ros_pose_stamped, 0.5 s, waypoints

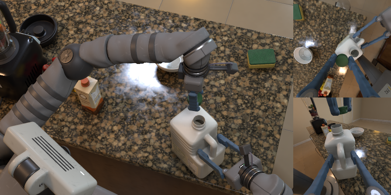R 403 -261 1083, 40 82 -42, 90 -43 1, 60. L 470 -175 1208, 1 -1 -100, -97 -24 -1, 40. Camera -148 -430 2355, 42 29 -86, 46 -89 -7
right_pose: {position: {x: 0.4030, y: -0.2610, z: 1.0830}, orientation: {x: -0.711, y: -0.451, z: -0.459, w: 0.285}}
right_gripper: {position: 0.0602}
left_pose: {position: {x: 0.4696, y: -0.1748, z: 1.2076}, orientation: {x: 0.789, y: -0.615, z: 0.006, w: 0.001}}
left_gripper: {position: 0.0398}

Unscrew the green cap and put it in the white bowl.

right_pose: {position: {x: 0.3741, y: -0.3195, z: 1.1132}, orientation: {x: -0.714, y: -0.449, z: -0.453, w: 0.288}}
left_pose: {position: {x: 0.5710, y: -0.0946, z: 1.1782}, orientation: {x: 0.798, y: -0.601, z: 0.043, w: 0.003}}
left_gripper: {position: 0.0302}
